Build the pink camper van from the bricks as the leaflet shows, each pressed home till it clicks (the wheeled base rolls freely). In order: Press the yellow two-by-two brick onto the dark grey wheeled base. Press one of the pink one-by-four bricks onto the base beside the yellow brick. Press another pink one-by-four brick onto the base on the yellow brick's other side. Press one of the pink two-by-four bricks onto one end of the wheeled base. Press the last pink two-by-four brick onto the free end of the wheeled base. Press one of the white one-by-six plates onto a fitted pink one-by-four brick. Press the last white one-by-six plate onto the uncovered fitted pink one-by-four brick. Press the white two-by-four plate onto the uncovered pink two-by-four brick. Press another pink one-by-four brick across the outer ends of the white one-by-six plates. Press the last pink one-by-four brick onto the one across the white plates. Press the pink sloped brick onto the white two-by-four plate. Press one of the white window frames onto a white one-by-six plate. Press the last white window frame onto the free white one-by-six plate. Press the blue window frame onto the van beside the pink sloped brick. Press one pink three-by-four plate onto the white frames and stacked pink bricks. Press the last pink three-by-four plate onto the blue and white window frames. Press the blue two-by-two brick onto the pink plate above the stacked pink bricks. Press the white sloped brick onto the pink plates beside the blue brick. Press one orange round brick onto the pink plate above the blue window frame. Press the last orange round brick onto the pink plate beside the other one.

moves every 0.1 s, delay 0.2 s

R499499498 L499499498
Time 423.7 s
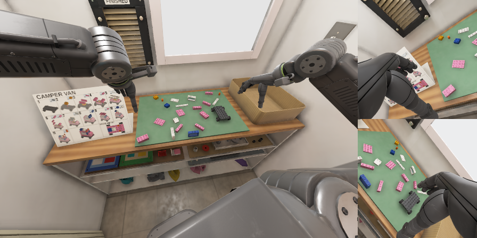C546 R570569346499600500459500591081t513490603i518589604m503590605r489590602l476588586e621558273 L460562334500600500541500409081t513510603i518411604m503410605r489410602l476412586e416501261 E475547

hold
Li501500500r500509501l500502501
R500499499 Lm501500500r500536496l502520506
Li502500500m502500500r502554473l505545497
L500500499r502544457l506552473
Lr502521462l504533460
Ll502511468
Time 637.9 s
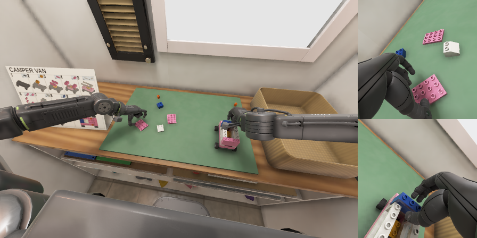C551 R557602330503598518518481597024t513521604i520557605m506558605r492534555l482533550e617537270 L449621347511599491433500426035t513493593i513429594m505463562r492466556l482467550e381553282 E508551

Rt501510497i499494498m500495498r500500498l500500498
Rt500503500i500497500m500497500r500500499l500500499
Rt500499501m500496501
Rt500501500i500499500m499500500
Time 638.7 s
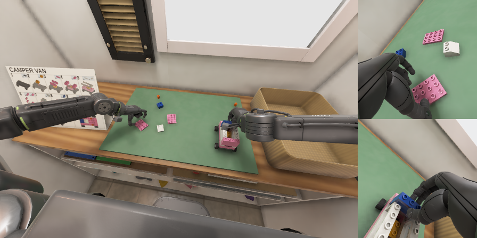C551 R557602330503598519519481596013t513527604i520552605m505552605r492534555l482533549e617538270 L449621347511599491433500426035t513493593i513429594m505463562r492466556l482467550e381553282 E508551

R501497502495500501500t501514495r500500498l500500498
R502494504490499501500r500500498
R501492506486499499500i499492498r500500498l500500498e492482506
R499490507484498495500
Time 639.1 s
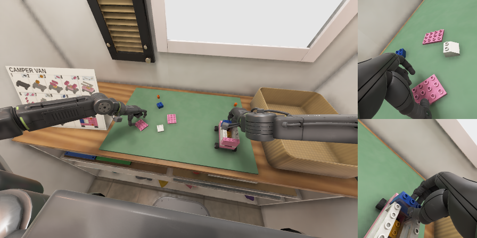C551 R557602330503598518519482597011t513528603i520551605m505552604r492534552l483533547e617537270 L449621347511599491433500426035t513493593i513429594m505463562r492466556l482467550e381553282 E508551

R496490506483498492500r500500498l500501498
R495491505485497490500
R496494503490498492500
Rr500501499l500501499
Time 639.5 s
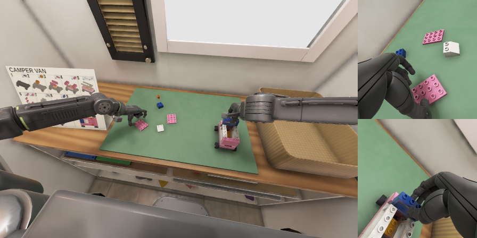C551 R557599332507600500517499599011t513528603i520551605m505552604r492534549l482533545e613531273 L449621347510599491433500426035t513493593i513429594m505463562r492466556l482467550e381553282 E508551

hold
hold
hold
R500501497501500501500r499501499l500501500
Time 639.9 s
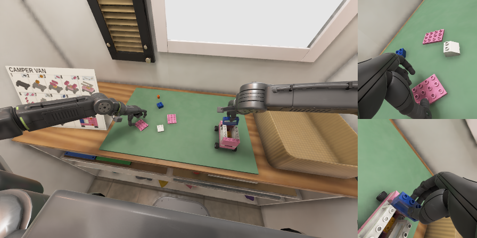C551 R556598333514599491515507599011t513528603i520551605m505552604r492534548l482534543e609528277 L449621347511599491433500426035t513493593i513429594m505463562r492466556l482467550e381553282 E508551

R500503496502501502500
R500504495
R500503496
R500503497
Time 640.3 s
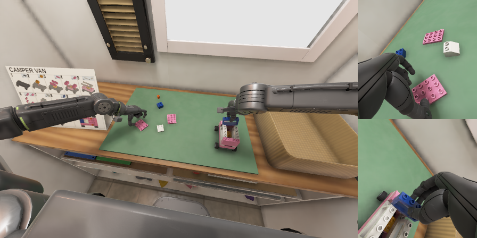C551 R556598332513599492515506599011t513528603i520551605m505552604r491535547l482535543e610528276 L449621347511599491433500426035t513493593i513429594m505463562r492466556l482467550e381553282 E508551

R500503497
R500504497
hold
R501503498501501501500
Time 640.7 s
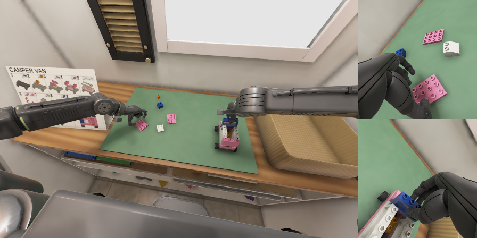C551 R556599331512599493516505599011t513528603i520551605m505552604r491535547l482535543e610529276 L449621347511599491433500426035t513493593i513429594m505463562r492466556l482467550e381553282 E508551

R501503497503501502500
R501503497504502503500
R501503497505502503500
R502503497505502503500
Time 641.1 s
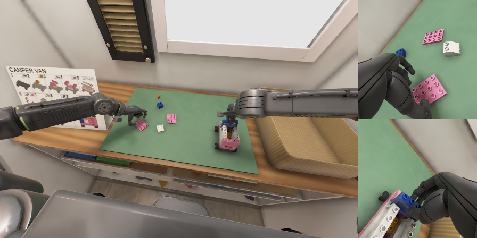C551 R556600331511599494516504599011t513528603i520551605m505552604r491535547l482535543e611530276 L449621347511599491433500426035t513493593i513429594m505463562r492466556l482467550e381553282 E508551

R502504496505502504500
R503504496505502505500
R503504496504501506500
hold
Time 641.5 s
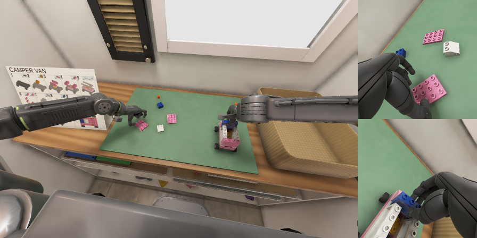C551 R556602330508600499519499598011t513528603i520551605m505552604r491535547l482535543e613532275 L449621347511599491433500426035t513493593i513429594m505463562r492466556l482467550e381553282 E508551

hold
R501500499
hold
hold
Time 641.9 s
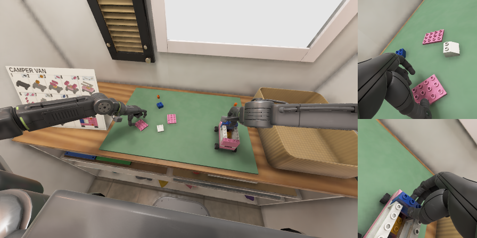C551 R556603330502600503520497598011t513528603i520551605m505552604r491535547l482535543e615534272 L449621347511599491433500426035t513493593i513429594m505463562r492466556l482467550e381553282 E508551

R501501498501500502500
R502503498502499504500
R502504498502499505500e505504493
R502505498
R501504499
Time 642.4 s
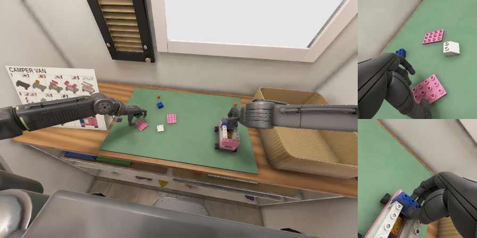C551 R557603330501600503519497598011t513528603i520551605m505552604r491535547l482535543e616535271 L449621347511599491433500426035t513493593i513429594m505463562r492466556l482467550e381553282 E508551

R501504499
hold
hold
R500500499
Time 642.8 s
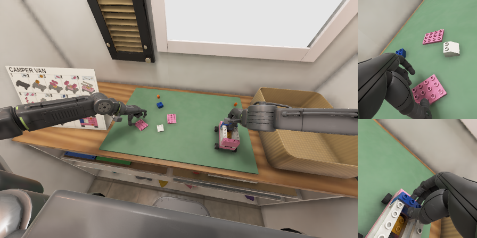C551 R557605330497600504519496598011t513528603i520551605m505552604r491535547l482535543e617536270 L449621347511599491433500426035t513493593i513429594m505463562r492466556l482467550e381553282 E508551

hold
hold
hold
hold
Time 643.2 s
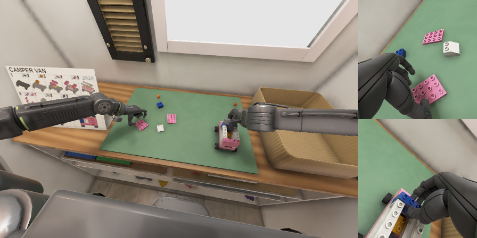C551 R557605330498600504519496598011t513528603i520551605m505552604r491535547l482535543e617536270 L449621347511599491433500426035t513493593i513429594m505463562r492466556l482467550e381553282 E508551

R500500499
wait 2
Rt500508498i499496499m500496499
Rt501500500i500499500m500499500
R500499499t500499500i500501500m500501500
Rt500499500i500502500m500502500
Rt500498500i500503500m500503500
Rt500498500i500503500m500503500
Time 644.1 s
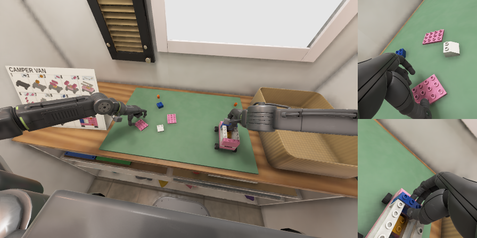C551 R557605330498600504519496598013t513526604i520552605m505552605r491535547l482535543e617536270 L449621347511599491433500426035t513493593i513429594m505463562r492466556l482467550e381553282 E508551

Rt500498500
Rt500497500i500503500r500500503l500498502
R500500499m500501500r500499503l500499502
Rt500497501r500499506l500499503
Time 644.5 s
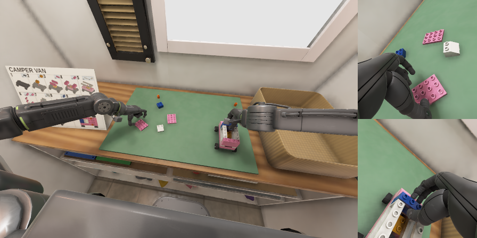C551 R557605330498600504519496598018t513525604i520555605m505556605r491535547l482535543e617536270 L449621347511599491433500426035t513493593i513429594m505463562r492466556l482467550e381553282 E508551

Rm500501501
R500499499l501498503
Rm500501500r500500502l501498503
Rr500500502l501499503
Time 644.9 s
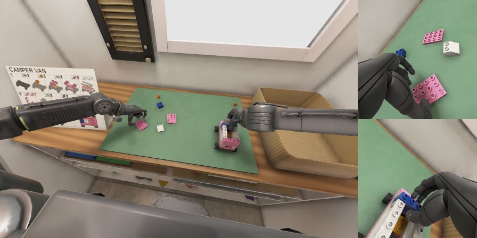C551 R557605330498600504519496598023t513521605i520558605m505557605r491534553l481534546e617536270 L449621347511599491433500426035t513493593i513429594m505463562r492466556l482467550e381553282 E508551

R500497499
R500493499
R501490499
R501488499
R500490494499500500500
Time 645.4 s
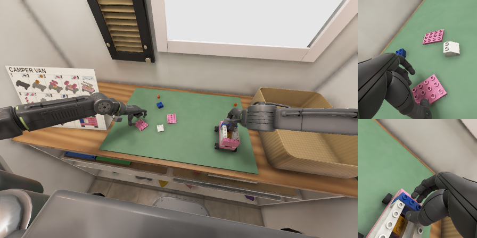C551 R557604330498600504519496598024t513521605i520558605m505558605r491534555l482532549e617536270 L449621347511599491433500426035t513493593i513429594m505463562r492466556l482467550e381553282 E508551

R498493487497499500500
R497497484497499499500
R498499488
hold
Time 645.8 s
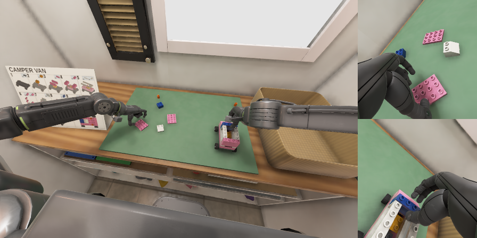C551 R557601328498600503519497598024t513521605i520558605m505558605r491534555l482533549e617534268 L449621347511599491433500426035t513493593i513429594m505463562r492466556l482467550e381553282 E508551

R500500498499500500500
hold
hold
hold
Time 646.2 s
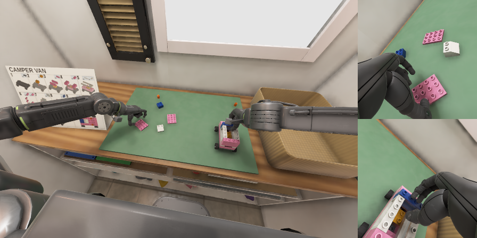C551 R556601325498600501518499598024t513521605i520558605m505558605r491534555l482533549e618534268 L449621347511599491433500426035t513493593i513429594m505463562r492466556l482467550e381553282 E508551

R501501499
R501506499
R501512499e497503505
R500514499
R500514499
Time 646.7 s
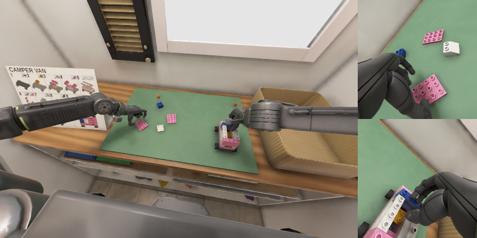C551 R556602326498600501518500598024t513521605i520558605m505558605r491534555l482533549e618534268 L449621347511599491433500426035t513493593i513429594m505463562r492466556l482467550e381553282 E508551

R501514499
Ri501505502m501504502
R501507499i501507503m501505503
R501502499i501509504m501507504
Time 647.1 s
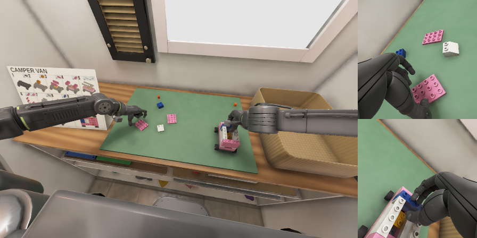C550 R556603327498600503518498598020t513521605i519552603m505554603r491534555l482533549e618535270 L450621347511599491433501426035t513493593i513429594m505463562r492466556l482467550e382553283 E508551

R501499499i501510504m501508504
R501498499i502509502
R501495498i501507501m500504502
R500491498
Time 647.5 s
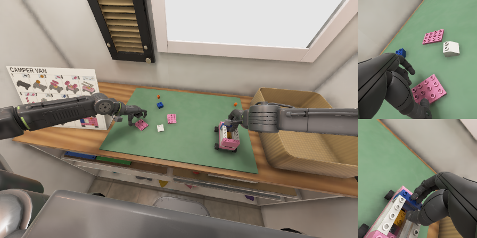C551 R556603326498600502518498598024t513521605i519556606m506558605r491534555l482533549e617535269 L450621347511599491433500426035t513493593i513429594m505463562r492466556l482467550e382553283 E508551

R500491498i500498500m500501501
Ri499495499m500497499
Rm500496498
hold
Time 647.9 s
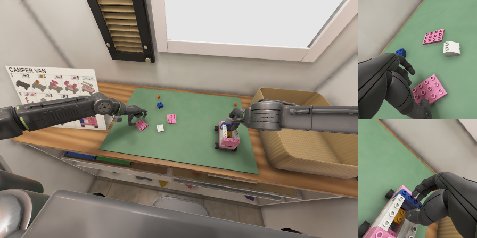C551 R556600326498600501518499598029t513521605i521562607m506562607r491534555l482533549e617534268 L449621347511599491433500426035t513493593i513429594m505463562r492466556l482467550e381553282 E508551

hold
R509496499500495500500t500498500i500502500m500502500 L501506499
R520492499500488500500t500492500i500508500m500508500 L501513498
R533488499500480499500t500490500i500509500m500509500 L501518498
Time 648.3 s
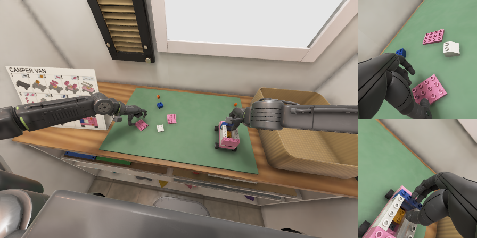C551 R556600325498600501518500598025t513521605i520558606m506558605r491534555l482533549e617533268 L449621347511599491433500426035t513493593i513429594m505463562r492466556l482467550e381553282 E508551

R541485499500475499500 L501518498t500499498i500501498
R548482500500470499500 L500515499t500496499i500503500
R552480500500467499500 L500513499t500497498i500502498
R550480500501468500500 L500509500t500495499i500504499
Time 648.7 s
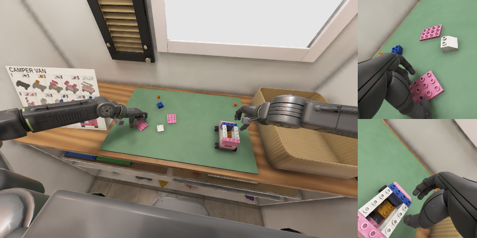C551 R565597325499600500499500600041t512512605i520566606m506566605r491534555l482533549e624535255 L449626346511599491433500426034t513493593i513429593m505463562r492466556l482467550e382554283 E508551

R545481500501471500500
R536485500501476500500 Lt501496500i501505500
R527488500501481499500 Li501505500
R516492499501488499500 Lt500498499i500502499
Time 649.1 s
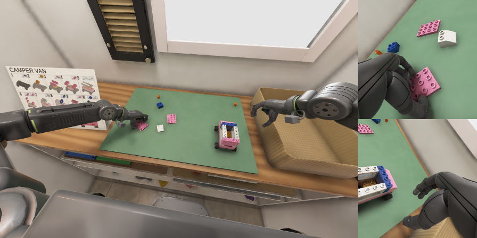C551 R582590326499600500463500593044t512511605i520567606m506567605r491534555l482533550e628541240 L449630347511599491433500426027t513488591i513433592m505463562r492466556l482467550e383555285 E508551

R507496499 L500499499t500495499i500504499m500500498r500500498l500500498
L500491498m500500497
L501480498t500495499i501505499r500500497l500500498
L510470496500498500500m500500497l500500498
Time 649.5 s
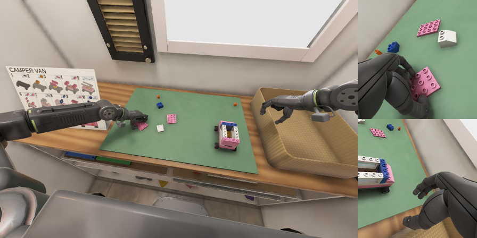C551 R589587326500600501448499585044t512511605i520567606m506567605r491534555l482533550e629542237 L449630347510599491433500426027t513488591i513434592m505463562r492466555l482467550e382555285 E508551

L521466493500496500500
L538467488500494500500i501506498r500499498l500499498e506491511
L550470484500493500500e513491521
L559474482500492500500
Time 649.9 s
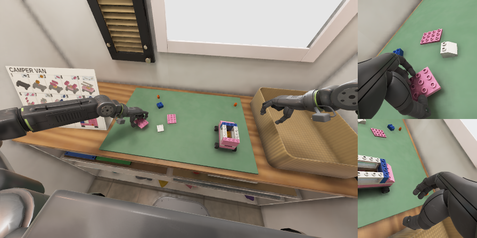C551 R589587326500600501448499585044t512511605i520567606m506567605r491534555l482533550e629542237 L452622346511599491434500425027t513488591i513433592m505463558r492466553l482467547e382554283 E508551

L562478481500491500500
R500499499 L563480480500490499500t501493498i501507498m500500498r500499499
L564482480500490499500
L564483479500490499500t501492499i501509498m500500498r500499498l500500498e545501544
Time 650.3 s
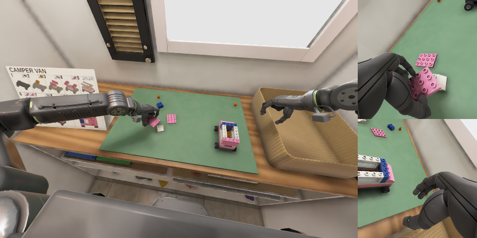C551 R589587326500600500448500585044t512511605i520567606m506567605r491534555l482533550e629542237 L471612340510599492441500419027t513488591i514433592m505463558r492465551l482466546e387551292 E508551

L564484479500490499500e555498545
L564485479500490499500t500491498i501511497m500500498r500500498
L565486479500490499500
Re500499501 L565487479500490499500e575485535
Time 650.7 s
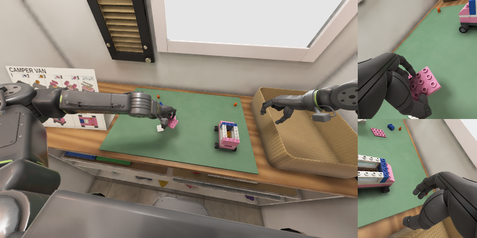C551 R589587326500600501448500585044t512511605i520567606m506567605r491534555l482533550e629542237 L493607334512599493451500413027t514488591i514434592m505463555r492464549l482466544e402551306 E508551

L565488479500490499500m500499499r500499499l500499499e583470528
Re500497501 L565490479501490500500e586458520
L564491479501490500500e588455509
L564492479501490500500e589455498
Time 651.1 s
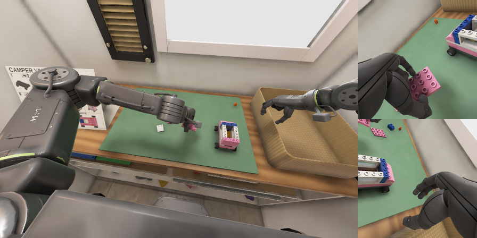C551 R589587326500600500448500585044t512511605i520567606m506567605r491534555l482533550e629542237 L515602327513599494462500408027t514488591i513434592m506463554r492464548l482466544e426547319 E508551

L562495480500491499500e583467490
L557498481500492499500e572487488
L550501483500493499500e557512491
L538506487500494499500e541528495
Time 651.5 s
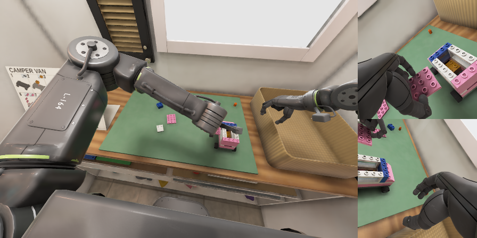C551 R589587326500600501448500585044t512511605i520567606m506567605r491534555l482533550e628542237 L537600320513599496473500404027t514488591i513434592m505462553r492464548l481465543e456532320 E508551

L526509491500496499500e528531497
L513508495
L505504497
hold
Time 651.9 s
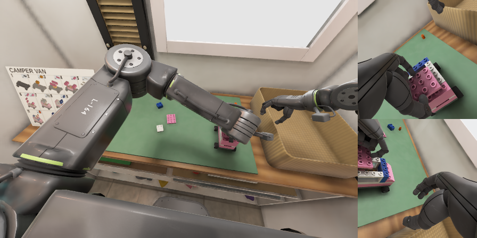C551 R589587326500600501448500585044t512511605i520567606m506567605r491534555l482533550e628542237 L552602316514599497481500402027t514488591i513434592m505462553r492464548l482465543e472538318 E508551

hold
hold
Lt499490497
L498500499500499500500
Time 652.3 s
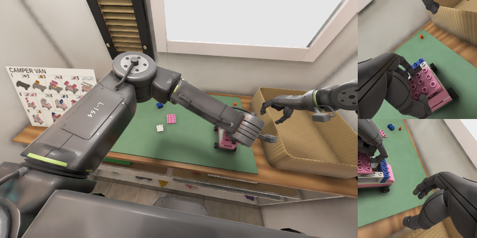C551 R589587326500600501448499585044t512511605i520567606m506567605r491534555l482533550e628542237 L554603315514599497481500402027t514488591i513434592m505462553r492464548l481465543e473540317 E508551

L497500500
hold
hold
L498499499
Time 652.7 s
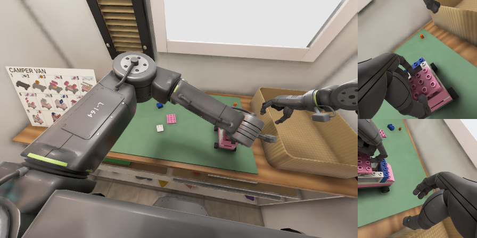C551 R589587326500600501448499585044t512511605i520567606m506567605r491534555l482533550e628542237 L554603315514599497482500402027t513487591i513433592m505462553r492464548l481465543e473540317 E508551

hold
hold
L500501498500500499500
L501502498499500498500
L501504498
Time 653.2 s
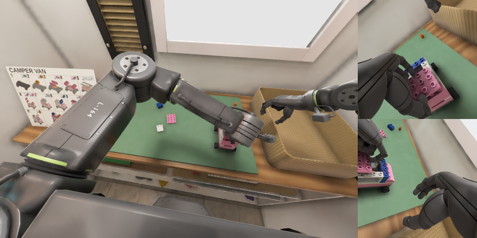C551 R589587326500600501448499585044t512511605i520567606m506567605r491534555l482533550e628542237 L553603315514599497482500402027t513487591i513433592m505462553r492464548l481465543e473540318 E508551

L500504498500500498500
L499504499
L499503499e499508501
L499502499e499508501
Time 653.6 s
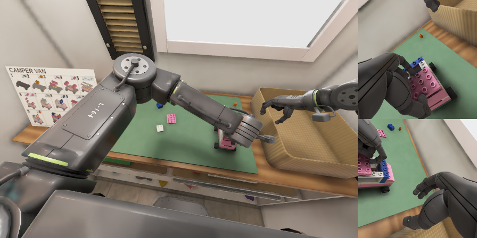C551 R589587326500600501448499585044t512511605i520567606m506567605r491534555l482533550e628542237 L554604315516599497482500402027t513487591i513433592m505462553r492464548l481465543e473542318 E508551

Le499507501
hold
hold
hold
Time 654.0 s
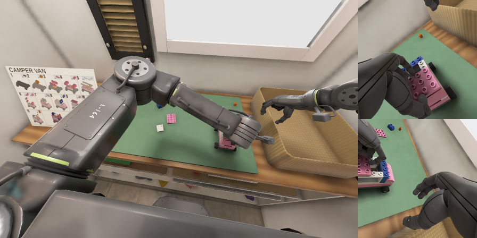C551 R589587326500600501448499585044t512511605i520567606m506567605r491534555l482533550e628542237 L554605315517599497482500402027t513487591i513433592m505462553r492464548l481465543e473543318 E508551

Lt499488497i502514496
L499501499t501480493i504522491m500501501l501500501
L499505499t502473489i505527486
L500510499m500500499
L500514499i504528486l500500499
